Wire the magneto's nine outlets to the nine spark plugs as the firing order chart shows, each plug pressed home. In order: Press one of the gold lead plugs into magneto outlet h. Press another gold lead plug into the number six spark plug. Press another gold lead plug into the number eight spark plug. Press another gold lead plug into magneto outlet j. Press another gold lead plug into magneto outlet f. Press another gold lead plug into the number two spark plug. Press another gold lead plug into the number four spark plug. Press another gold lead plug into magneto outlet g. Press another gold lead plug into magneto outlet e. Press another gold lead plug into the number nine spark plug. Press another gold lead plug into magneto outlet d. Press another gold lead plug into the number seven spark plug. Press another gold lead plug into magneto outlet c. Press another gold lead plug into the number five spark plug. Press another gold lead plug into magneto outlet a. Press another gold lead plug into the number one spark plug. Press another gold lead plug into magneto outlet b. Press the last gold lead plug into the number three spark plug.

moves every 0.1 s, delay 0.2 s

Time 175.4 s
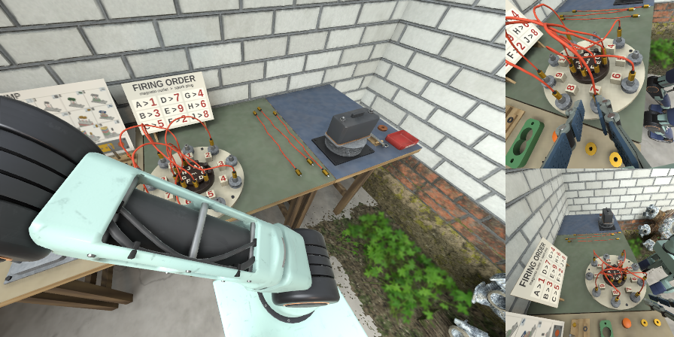C550 R405609319543571556579500439024e456529270

R472444502492500506500
R478445510490498508500
R486448519488496509500
R502456531486494510500
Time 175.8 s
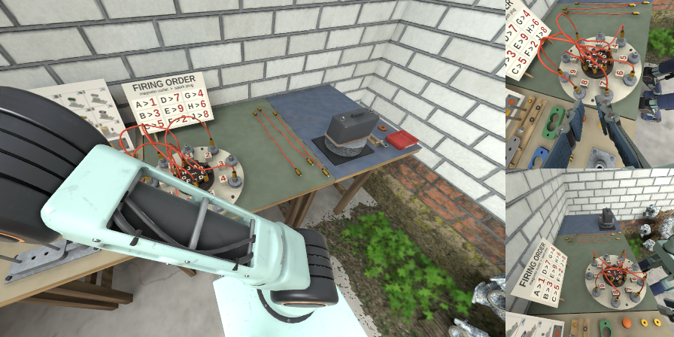C550 R393584320535582546580500440024e456530275

R515468540484492511500
R526479544483491510500
R532488545484490509500
R537497544485489508500
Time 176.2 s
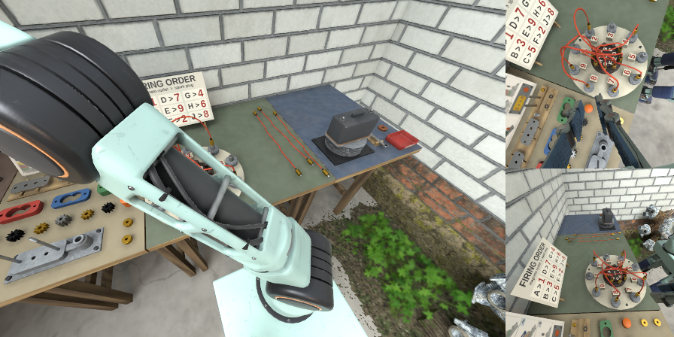C550 R398569335517595528586499449024e467522287

R542501541485490508500
R545505537485490507500
R548509533485490505500
R551512527486490504500
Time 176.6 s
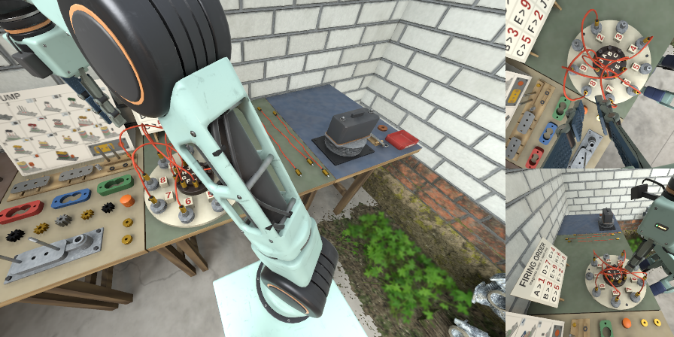C550 R416569353502600506593500464024e484515297

R553516523486490504500
R556518519486491504500
R556521515487491503500
R557523511488491501500
